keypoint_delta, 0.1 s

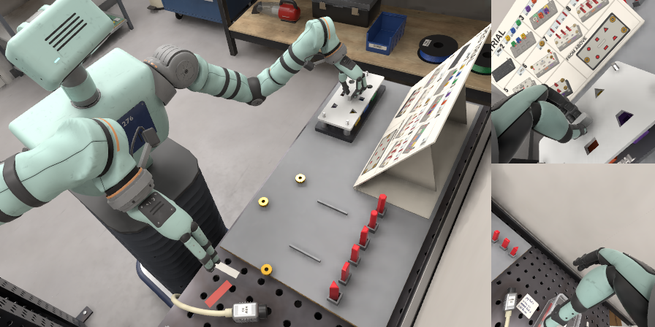R -174 499 255, 0 100 0, 76 0 -65, 81, tips 13 -10 103, 18 89 104, 3 89 105. L 179 782 843, 5 100 -1, -83 5 56, 9, tips 12 -27 105, 18 -49 106, 4 -49 105. Base. Camera 866, -14 78 62, 98 18 0

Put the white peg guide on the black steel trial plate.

R500500500 L499501500496500503505500497t500503500i500498500m500498500 B500500500
